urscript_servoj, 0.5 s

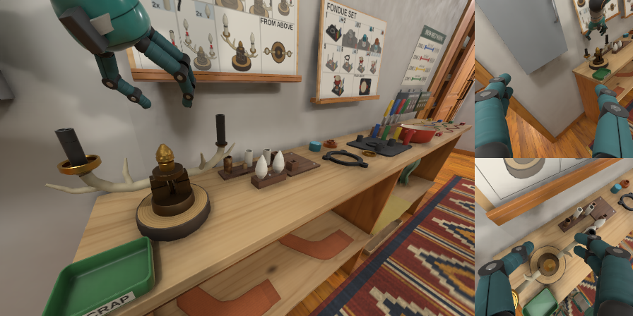R joints 116 34 -93 98 -102 99 28, 504 -78 1052, 46 -46 -76, -57 -81 14, 63, tips 0 -40 145, 12 40 146, -12 39 147. L joints -4 31 99 133 -58 104 -131, 169 443 1155, 88 -43 -20, -47 -78 -41, 126, tips 0 75 145, 12 -74 147, -12 -74 147. Torso joints 482. Base. Head -29 25. Camera 189 -45 1071, 79 -45 -42, -49 -87 0
servoj([2.0227, 0.5852, -1.6266, 1.7048, -1.7740, 1.7228, 0.4871]) # right
rq_move(128) # right
set_thumb([0.000, -0.040, 0.145]) # right
set_index([0.012, 0.040, 0.146]) # right
set_middle([-0.012, 0.039, 0.147]) # right
servoj([-0.0639, 0.5476, 1.7224, 2.3133, -1.0153, 1.8111, -2.2893]) # left
rq_move(0) # left
set_thumb([0.000, 0.075, 0.145]) # left
set_index([0.012, -0.074, 0.147]) # left
set_middle([-0.012, -0.074, 0.147]) # left
set_torso([0.482])
set_base([0.000, 0.000, 0.0000])
set_head([-0.5128, 0.4311])

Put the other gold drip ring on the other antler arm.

servoj([1.9665, 0.8726, -1.7177, 1.8741, -1.8135, 1.7296, 0.5485]) # right
rq_move(127) # right
set_thumb([0.000, -0.041, 0.145]) # right
set_middle([-0.012, 0.040, 0.147]) # right
servoj([-0.0642, 0.5473, 1.7214, 2.3137, -1.0165, 1.8116, -2.2893]) # left
